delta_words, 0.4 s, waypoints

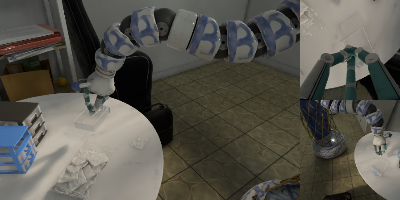R -192 425 616, -38 92 10, -21 -19 96, 0, tips 0 -5 148, 6 3 148, -8 8 148. Camera 529, 0 54 84, 100 0 0

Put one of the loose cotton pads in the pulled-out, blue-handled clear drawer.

R left 35 down 20 away 44 tipnear 1 cw 2 tipright 3 open 35t500525483i468482471m531478473
